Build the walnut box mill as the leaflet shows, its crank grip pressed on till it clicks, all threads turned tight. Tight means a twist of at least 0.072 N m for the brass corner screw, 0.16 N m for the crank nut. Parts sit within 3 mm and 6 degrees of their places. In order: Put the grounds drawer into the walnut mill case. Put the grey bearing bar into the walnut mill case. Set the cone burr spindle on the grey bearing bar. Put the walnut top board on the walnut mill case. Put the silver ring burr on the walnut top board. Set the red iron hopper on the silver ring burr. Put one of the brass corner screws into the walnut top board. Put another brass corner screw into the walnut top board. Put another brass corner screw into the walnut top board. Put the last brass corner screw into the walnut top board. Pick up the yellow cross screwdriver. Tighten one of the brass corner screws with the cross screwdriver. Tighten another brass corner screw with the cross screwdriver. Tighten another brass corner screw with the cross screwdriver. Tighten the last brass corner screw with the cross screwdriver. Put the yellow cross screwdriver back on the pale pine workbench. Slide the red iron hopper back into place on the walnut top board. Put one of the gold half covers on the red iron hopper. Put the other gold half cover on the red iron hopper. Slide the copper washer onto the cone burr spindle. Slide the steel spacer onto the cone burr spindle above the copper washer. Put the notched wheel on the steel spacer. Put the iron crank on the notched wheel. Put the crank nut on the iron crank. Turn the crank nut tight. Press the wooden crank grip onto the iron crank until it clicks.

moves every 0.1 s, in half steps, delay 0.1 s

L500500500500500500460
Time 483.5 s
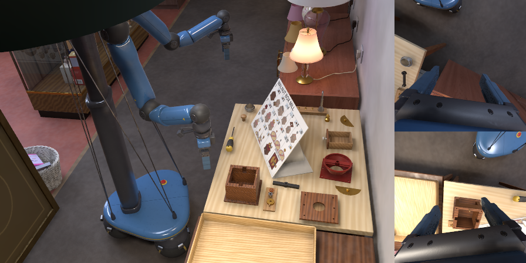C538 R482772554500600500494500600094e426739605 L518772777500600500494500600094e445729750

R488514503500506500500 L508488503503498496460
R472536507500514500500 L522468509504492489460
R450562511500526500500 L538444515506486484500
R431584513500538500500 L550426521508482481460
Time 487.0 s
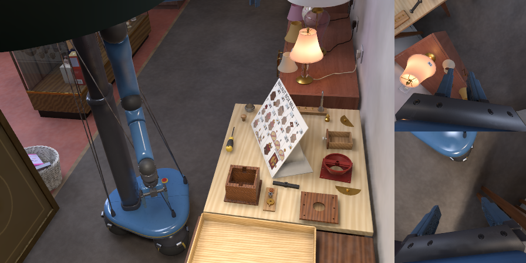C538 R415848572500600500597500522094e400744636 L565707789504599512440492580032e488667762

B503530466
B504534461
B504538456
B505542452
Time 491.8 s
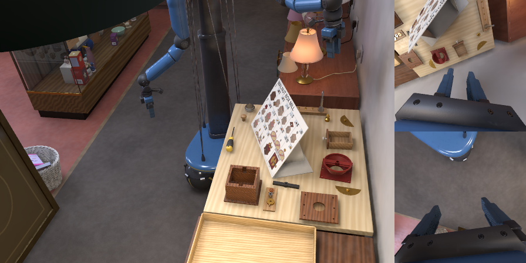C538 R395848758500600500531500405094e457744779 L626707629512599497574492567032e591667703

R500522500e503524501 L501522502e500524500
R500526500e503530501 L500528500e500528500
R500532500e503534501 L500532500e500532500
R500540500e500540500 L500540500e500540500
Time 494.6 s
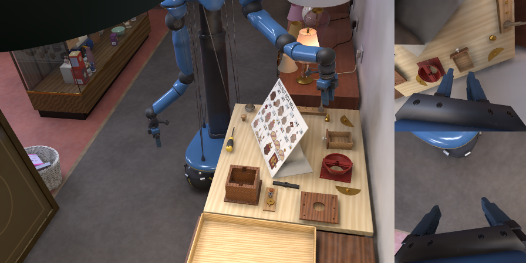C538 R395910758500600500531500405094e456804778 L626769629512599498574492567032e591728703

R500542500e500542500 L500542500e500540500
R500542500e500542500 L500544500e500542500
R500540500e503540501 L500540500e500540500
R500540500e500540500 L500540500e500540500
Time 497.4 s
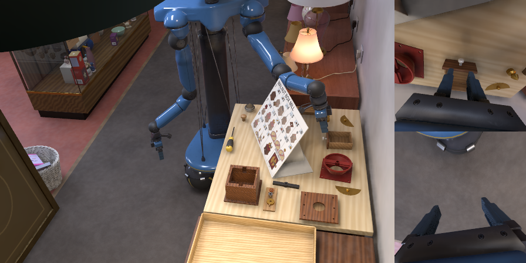C538 R395935758500600500531500405094e458831779 L626807628525597495523500597032e587768705

L500512500
L500504500499500498500
L500500500
hold
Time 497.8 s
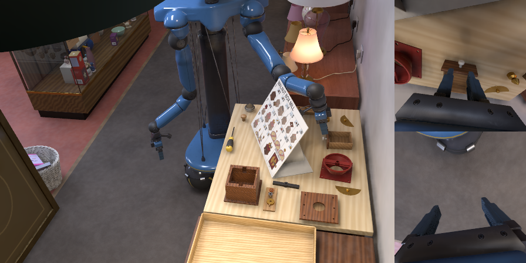C538 R395935758500600500531500405094e458831779 L626809628525597494521500598032e586770705

hold
hold
hold
L503502501
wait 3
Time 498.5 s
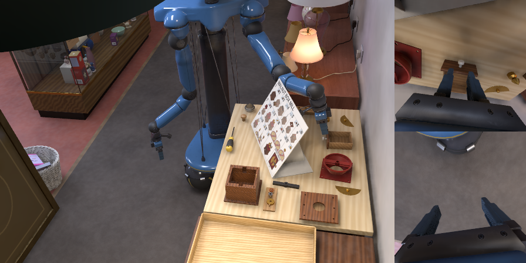C538 R395935758500600500531500405094e458831779 L626809628525597494521500598032e586770705

L496524502
L492548501
L494562501501500502500
L500562500
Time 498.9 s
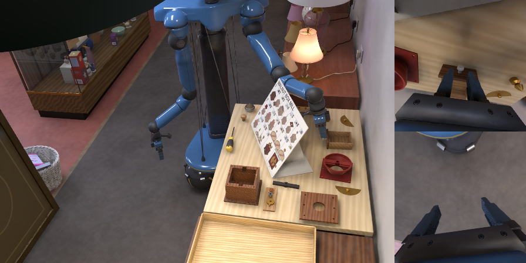C538 R395935758500600500531500405094e458831779 L625817628525597494521500598032e586773706

L503552501
L504534500
L504516498
hold
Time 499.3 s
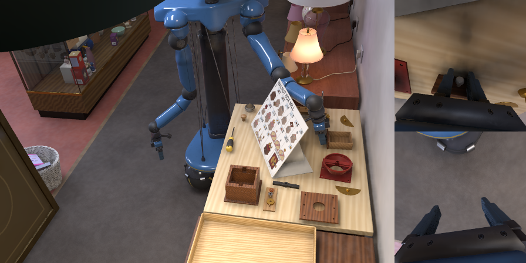C538 R395935758500600500531500405094e458831779 L626825628525597495521500598032e586774707

hold
L500500500500500500468
hold
hold
hold
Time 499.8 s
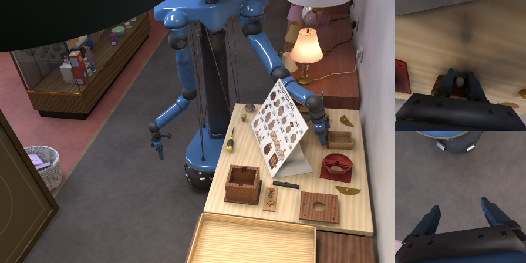C538 R395935758500600500531500405094e458831779 L626825628525597495521500598023e586774707

hold
hold
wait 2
L500488500
L500472500
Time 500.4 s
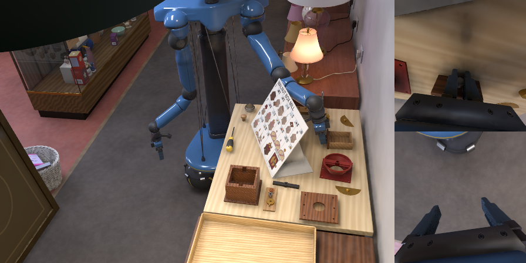C538 R395935758500600500531500405094e458831779 L626825628525597495521500598016e586773707

L503452501495500498500
L506434504489500494500
L516418513483500492500
L525406522478498490500
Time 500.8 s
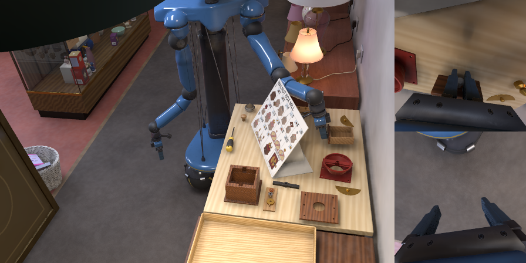C538 R395935758500600500531500405094e458831779 L627813628527596489521505598016e586778709

L534406533476498489500
L541410539476500489500
L543412545473500488500
L541414550473500488500
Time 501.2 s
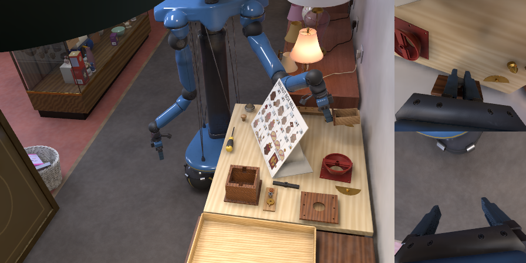C538 R395935758500600500531500405094e458831779 L634792636535589471522522595016e590786715

L534416555473500488500
L524416557471500488500
L501418558471498488500
L477418553473498488500
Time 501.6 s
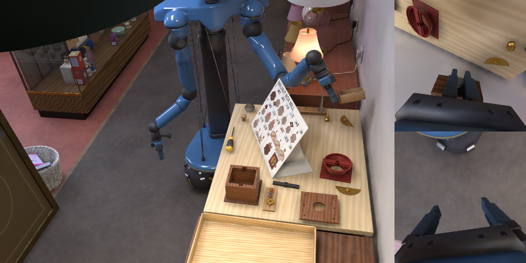C538 R395935758500600500531500405094e458831779 L641773648542578453524540588016e593792720

L446430543473500488500
L422442531474502490500
L408460518476500491500
L406476510479500492500
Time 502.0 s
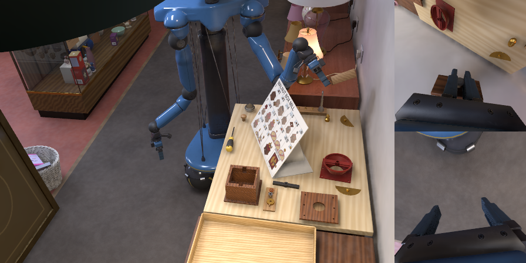C538 R395935758500600500531500405094e458831779 L628759657548562438529555578016e586797721

L425494504484500494500
L452508501489500496500
L478510499
L495506498
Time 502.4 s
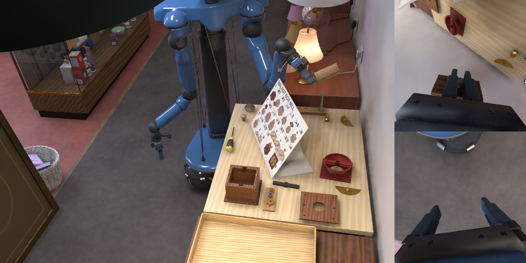C538 R395935758500600500531500405094e458831779 L613758658551553432531562572016e577802723

hold
hold
hold
R500498500 L498496501
R500492500e500490500 L501490502e500492500
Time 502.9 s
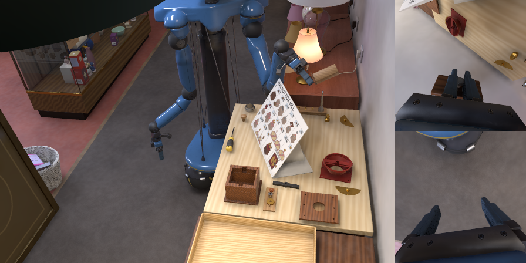C538 R395935758500600500531500405094e458831779 L613758658550554432531562572016e577802723

R500484500e498480501 L501482502e501484502
R498476501e497474499 L500476500e499476503
R500470500e500468500 L498470501e499470503
R500464500e500462500 L498462501499500498500e499464503
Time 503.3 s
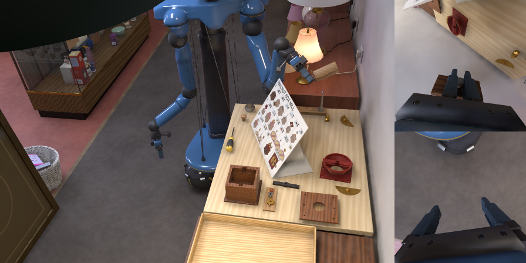C538 R395931758500600500531500405094e458826779 L613754658550554432531562572016e577797723

R500458500e503458501 L500456500e500458500
R500452500e505458502 L500452500e502454495
R500452500e505460502 L501452502e504454494
R500458500e503460501 L501458502e501458497
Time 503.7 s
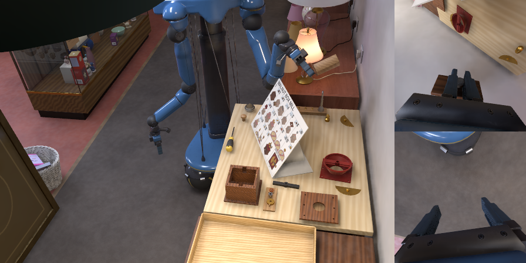C538 R395920758500600500531500405094e459817779 L613743658551553432531562572016e577787722

R500464500e500460500 L500462500e501460502
R500464500e497460499 L500462500e501460502
R500462500e500460500 L498460501e500460500
R500460500e502460499 L498460501e502460499
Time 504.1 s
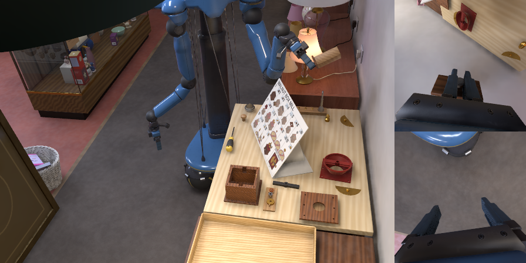C538 R395912758500600500531500405094e459808779 L614734658551553432531562572016e577778722

R500462500e500460500 L500460500e500460500
R500460500e500460500 L500460500e502460499
R500462500e500460500 L501462502e501460502
R501464502e497460499 L501462502e501462502
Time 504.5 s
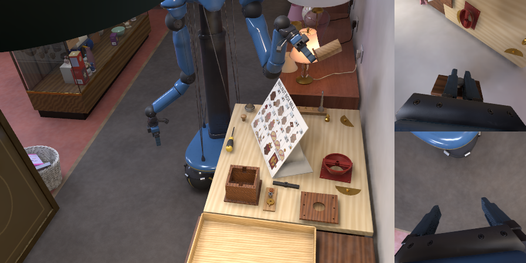C538 R395902758500600500531500405094e459799779 L613725658551553432531562572016e577769722

R498460501e500460500 L500458500e500460500
R500460500e500460500 L498460501e500460500
R500462500e500460500 L498462501e501460502
R500464500e497460499 L500462500e501462502
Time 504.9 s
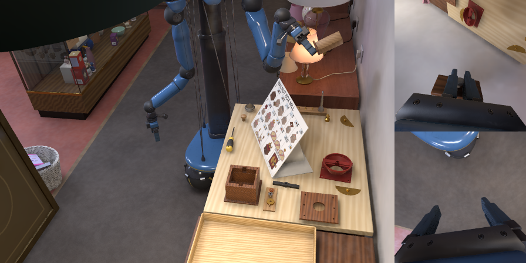C538 R395894758500600500531500405094e459790779 L613717658551553432531562572016e577760722

R500460500e500460500 L500458500e502458499
R500460500e500460500 L501460502e502460499
R500462500e500460500 L501462502e501462502
R500460500e500460500 L498460501e500460500
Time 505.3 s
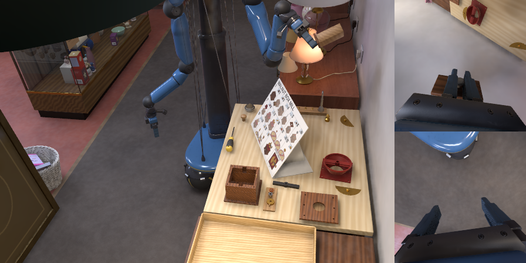C538 R395885758500600500531500405094e459781779 L614708658551553432531562572016e577751722

R500462500e500460500 L498460501e500460500
R501464502e497460499 L500462500e501462502
R498462501e497458499 L500462500e501460502
R500460500e500458500 L500460500e501460502
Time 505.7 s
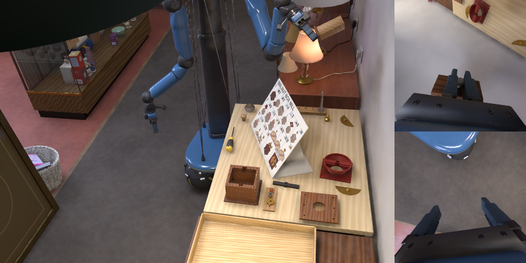C538 R395876758500600500531500405094e459772779 L613699658551553432531562572016e577742722

R500458500e503460501 L499456503e502458499
R500460500e503460501 L499458503e501458497
R500462500e500460500 L500462500e502460499
R500464500e497460499 L500464500e501462502
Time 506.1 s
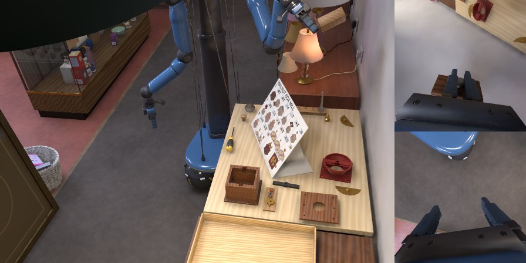C538 R395867758500600500531500405094e459763779 L613690658551553432531562572016e577733722

R500462500e500460500 L500460500e501460502
R500462500e500460500 L500460500e500460500
R501462502e500460500 L500460500e502460499
R501462502e500460500 L499462503e501460502
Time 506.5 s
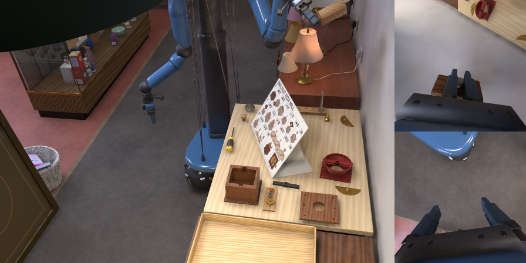C538 R395858758500600500531500405094e459754779 L613681658551553432531562572016e577724722

R500464500e497460499 L499464503e501462502
R500468500e495460498 L500468500e500466504
R498474501e492464497 L500474500e499470507
R498482501e495474498 L498482501e500480504
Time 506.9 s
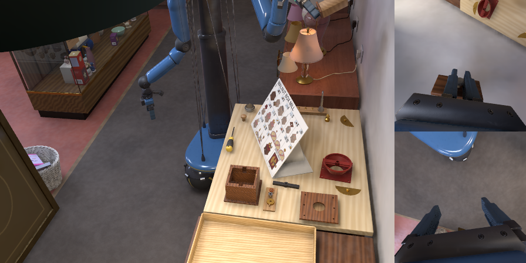C538 R395850758500600500531500405094e458745779 L614673658551553432531562572016e577717723

R500490500e500488500 L498488501e501488502
L500494500
hold
hold
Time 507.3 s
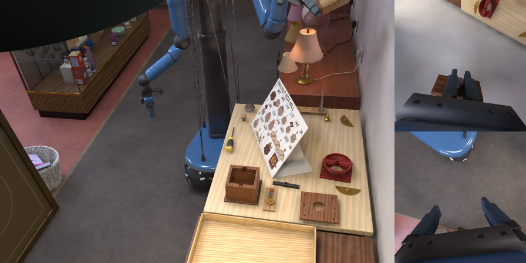C538 R395848758500600500531500405094e458744779 L613671658551553432531562572016e577716723

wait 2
B500499500
B502493500
B504482500
B507470501
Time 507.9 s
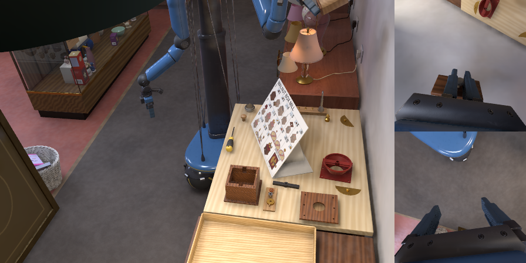C538 R394848758499600500531500405094e454744778 L613671658551553432531562572016e573715722

B510460501
B512451501
B514444501
B515440501
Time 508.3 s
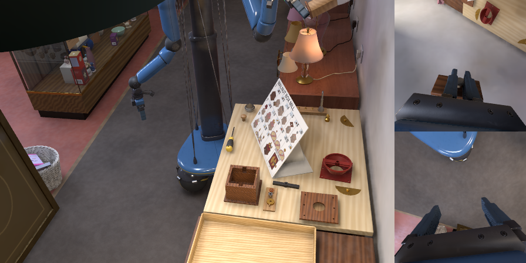C538 R375848751499600500532500405094e434744770 L594671652551553432531562572016e554715715

B515439501
B514440501
B514442501
B513446501
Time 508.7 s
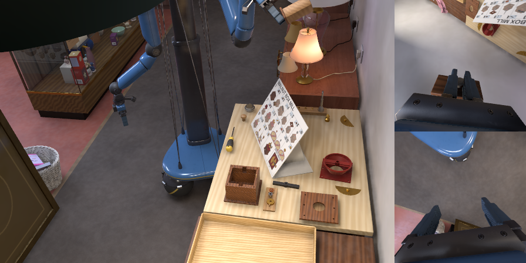C538 R349848741500600500532500405094e408744761 L568671642551553433531562572016e528715706

B511453501
B509462501
B507473500
B504484500
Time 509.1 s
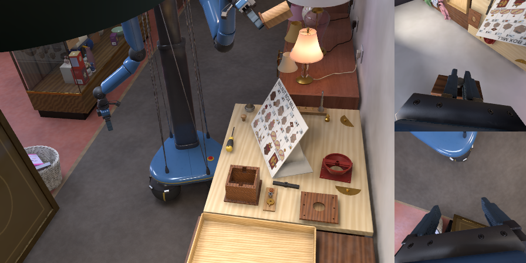C538 R329849734500600500532500405094e391744755 L548671636552553433531562572016e511715700

hold
B503499500
B507498500
B512494500
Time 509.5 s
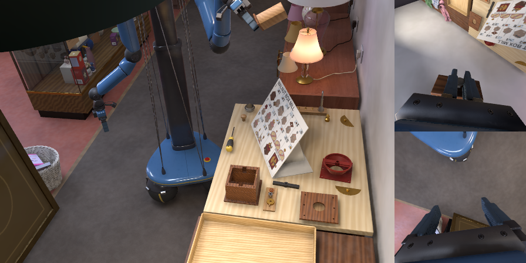C538 R328848733500600500532500405094e390744753 L547671635551553432531562572016e509715699

B517491500
B521488500
B525486500
L499502498500500500500 B528485500
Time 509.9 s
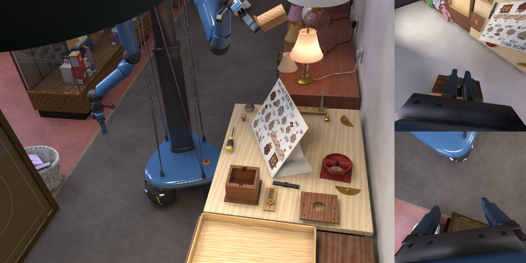C538 R324848725500600500532500405094e386744744 L543671626551553433531562572016e505715689

B531485500
B533484501
B534483501
B536481500
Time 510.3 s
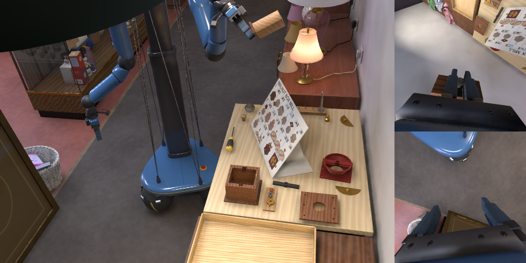C538 R319848710500600500532500405094e380744729 L539671612551553432530562572016e500716675

B537480499
B538480500
B538481500
B537481500
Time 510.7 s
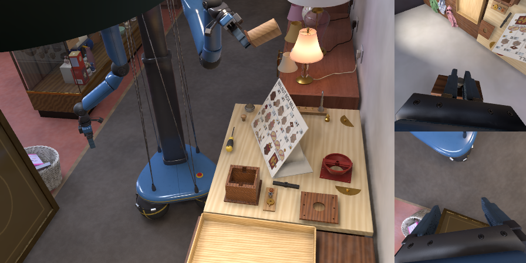C538 R312848692500600500532500405094e373744711 L531671594551553433530562572016e493716657

B536482500
B534483501
B532484500
B529485500
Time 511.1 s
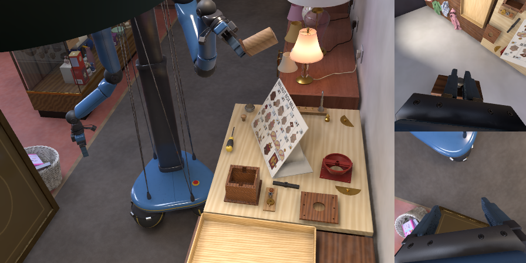C538 R306848676500600500532500405094e367744695 L525671578551553433530562572016e487716641

B526486500
B523488500
B519491500
B515493500
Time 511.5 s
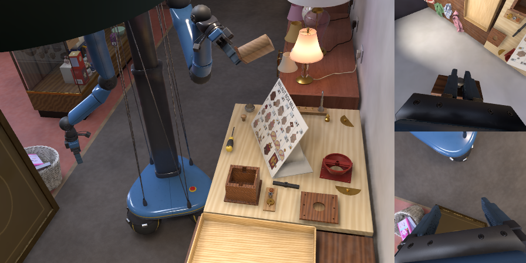C538 R301848664500600500532500405094e363744684 L520671566551553433530562572016e483715630

B510495500
B506497500
hold
B504502500
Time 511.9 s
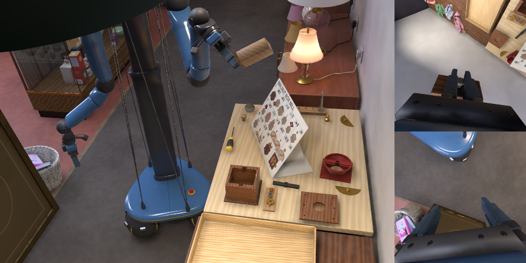C538 R300848660500600500532500405094e362744681 L519671561551553433530562572016e482715627

B509506500
B515510500
B520513500
B525515500
